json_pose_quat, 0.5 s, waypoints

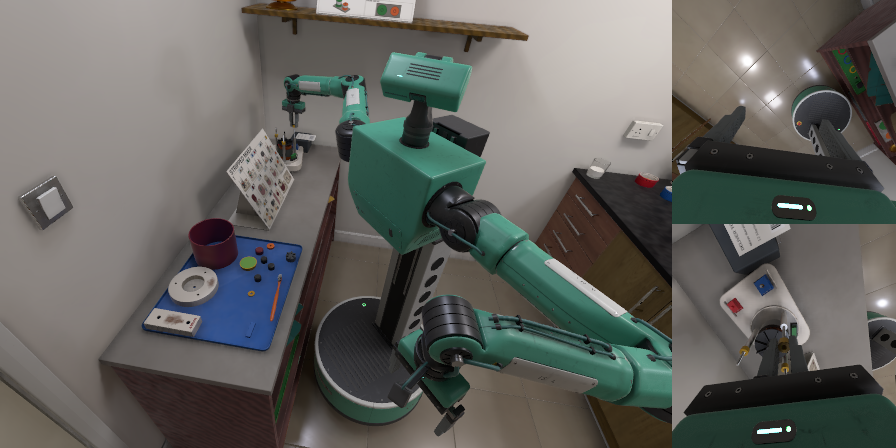R -36 -927 225, -1 0 -100, -61 79 0, 16. L 389 448 314, 0 0 -100, 0 -100 0, 110. Base. Camera 675 564 900, -44 -64 -63, -85 52 7
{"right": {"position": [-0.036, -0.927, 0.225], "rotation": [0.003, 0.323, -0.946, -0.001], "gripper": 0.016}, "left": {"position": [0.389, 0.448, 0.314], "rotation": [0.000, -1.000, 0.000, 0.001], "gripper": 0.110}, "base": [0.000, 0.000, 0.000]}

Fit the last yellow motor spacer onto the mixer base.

{"right": {"position": [-0.037, -0.927, 0.217], "gripper": 0.000}}
